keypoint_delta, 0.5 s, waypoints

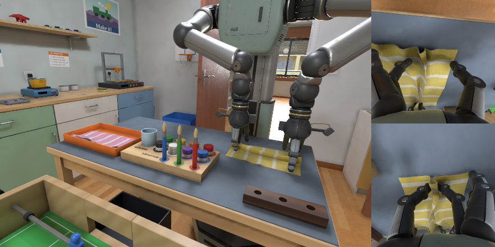R 207 298 708, 2 100 1, 47 -2 88, 1, tips 0 -10 146, 23 77 145, 0 8 148, -23 87 141. L 358 297 585, -1 100 -5, -45 -5 -89, 79, tips 0 45 145, 23 -102 129, 0 -52 146, -23 -102 130. Base. Camera 318, 1 29 96, 100 -2 0

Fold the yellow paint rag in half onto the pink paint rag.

R500501500502500504498500496t500518491i500500500m500472484r500500500 L500503499507500514488500477t500500500i500500499m500522500r500499499
